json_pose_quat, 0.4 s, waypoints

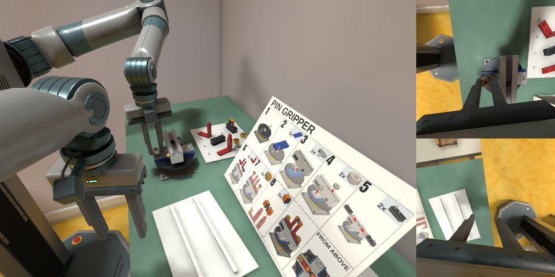R 486 -218 148, 0 1 -100, -100 -5 0, 64. L 465 122 92, 0 0 -100, 91 42 0, 25. Base. Camera 666 -472 519, -4 84 -55, 100 2 -3
{"right": {"position": [0.486, -0.218, 0.148], "rotation": [0.002, -0.726, 0.688, 0.002], "gripper": 0.064}, "left": {"position": [0.465, 0.122, 0.092], "rotation": [0.002, -0.537, -0.843, 0.001], "gripper": 0.025}, "base": [0.000, 0.000, 0.000]}

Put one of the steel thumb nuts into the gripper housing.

{"right": {"position": [0.485, -0.218, 0.148]}, "left": {"position": [0.465, 0.121, 0.091], "rotation": [0.002, -0.538, -0.843, 0.001], "gripper": 0.040}}
